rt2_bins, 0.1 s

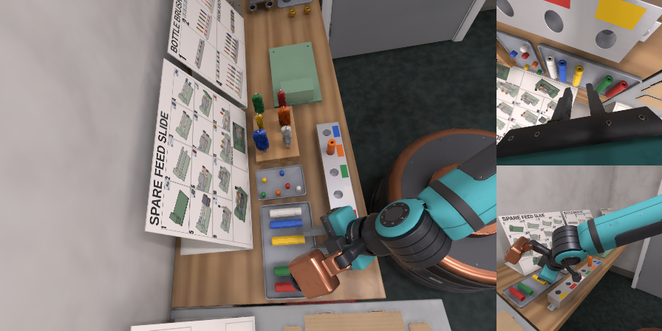R 648 31 76, 58 -30 -76, -8 90 -42, 27. Camera 709 144 731, 3 -46 -89, -94 29 -18

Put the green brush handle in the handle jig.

0 133 135 126 144 123 116 192
